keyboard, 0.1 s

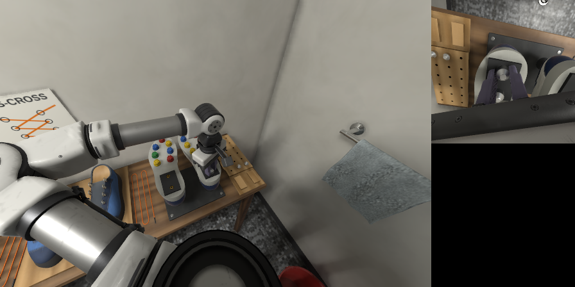R -17 464 320, 0 100 0, -65 0 -76, 21. Base. Camera 639, 0 72 70, 100 0 0

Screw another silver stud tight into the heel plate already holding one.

> e5 x9
